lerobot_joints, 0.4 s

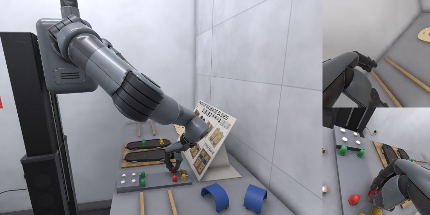R joints 33 53 -65 97 96 -65 -92, 400 -160 47, 0 0 -100, -60 80 0, 7, tips 17 35 124, 24 58 124, 6 59 125, -13 41 59. L joints 60 98 -97 127 -141 72 -49, 360 404 172, 0 0 -100, -40 -92 0, 96, tips 17 12 122, 29 -106 124, 6 -107 125, -13 -40 67. Torso joints 818. Base. Camera 174 -812 479, 26 94 -23, 96 -27 -3
{"right_j1.pos": 33.5, "right_j2.pos": 52.7, "right_j3.pos": -64.6, "right_j4.pos": 96.6, "right_j5.pos": 96.2, "right_j6.pos": -65.2, "right_j7.pos": -92.3, "right_grip.pos": 7, "right_thumb_x.pos": 17.2, "right_thumb_y.pos": 35.1, "right_thumb_z.pos": 123.6, "right_index_x.pos": 24.5, "right_index_y.pos": 58.0, "right_index_z.pos": 124.2, "right_middle_x.pos": 5.6, "right_middle_y.pos": 58.7, "right_middle_z.pos": 124.8, "right_ring_x.pos": -13.3, "right_ring_y.pos": 40.6, "right_ring_z.pos": 59.0, "left_j1.pos": 59.8, "left_j2.pos": 97.7, "left_j3.pos": -97.1, "left_j4.pos": 126.8, "left_j5.pos": -141.1, "left_j6.pos": 71.7, "left_j7.pos": -49.4, "left_grip.pos": 100, "left_thumb_x.pos": 17.1, "left_thumb_y.pos": 12.4, "left_thumb_z.pos": 122.1, "left_index_x.pos": 29.0, "left_index_y.pos": -105.7, "left_index_z.pos": 123.6, "left_middle_x.pos": 5.6, "left_middle_y.pos": -106.9, "left_middle_z.pos": 125.2, "left_ring_x.pos": -13.1, "left_ring_y.pos": -40.0, "left_ring_z.pos": 66.7, "t1.pos": 817.7, "forward.pos": 0.0, "left.pos": 0.0, "turn_left.pos": 0.0}

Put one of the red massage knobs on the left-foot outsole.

{"right_j1.pos": 35.5, "right_j2.pos": 53.1, "right_j3.pos": -66.5, "right_j4.pos": 108.7, "right_j5.pos": 91.7, "right_j6.pos": -61.4, "right_j7.pos": -76.7, "right_grip.pos": 0, "right_thumb_x.pos": 18.0, "right_thumb_y.pos": 45.8, "right_thumb_z.pos": 119.6, "right_index_x.pos": 24.5, "right_index_y.pos": 53.3, "right_index_z.pos": 122.7, "right_middle_x.pos": 5.6, "right_middle_y.pos": 51.9, "right_middle_z.pos": 122.0, "right_ring_x.pos": -13.3, "right_ring_y.pos": 41.4, "right_ring_z.pos": 57.7, "left_j1.pos": 59.9, "left_j2.pos": 97.9, "left_j3.pos": -97.1, "left_j4.pos": 126.9, "left_j5.pos": -140.9, "left_j6.pos": 71.7, "left_j7.pos": -49.6, "left_grip.pos": 100, "left_thumb_x.pos": 17.2, "left_thumb_y.pos": 12.5, "left_thumb_z.pos": 122.3, "left_index_x.pos": 28.6, "left_index_y.pos": -105.9, "left_index_z.pos": 123.8, "left_middle_x.pos": 5.6, "left_middle_y.pos": -107.1, "left_middle_z.pos": 125.1, "left_ring_x.pos": -13.3, "left_ring_y.pos": -39.9, "left_ring_z.pos": 66.2, "t1.pos": 816.5, "forward.pos": -0.1, "left.pos": 0.0, "turn_left.pos": 0.0}
